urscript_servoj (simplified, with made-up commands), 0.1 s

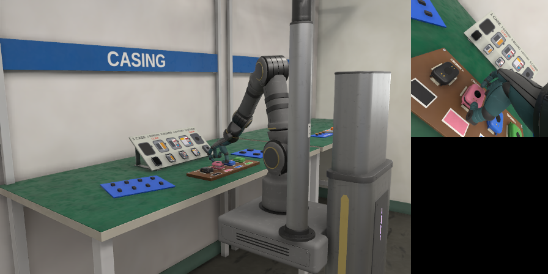R joints 18 8 -16 122 53 29 -76, 439 -163 33, 0 3 -100, 100 0 0, 25, tips 13 14 90, 13 66 92, 6 37 58. Torso joints 418. Base. Camera -432 948 364, 64 -76 -15, -77 -64 -2
servoj([0.3124, 0.1365, -0.2841, 2.1373, 0.9310, 0.4999, -1.3245])
rq_move(176)
set_thumb([0.013, 0.014, 0.090])
set_index([0.013, 0.066, 0.092])
set_middle([0.006, 0.037, 0.058])
set_torso([0.418])
set_base([0.000, 0.000, 0.0000])

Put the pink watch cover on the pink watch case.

servoj([0.3539, 0.1851, -0.2867, 2.1149, 1.0326, 0.5828, -1.3883])
rq_move(184)
set_thumb([0.013, 0.015, 0.090])
set_index([0.013, 0.064, 0.091])
set_middle([0.006, 0.037, 0.057])
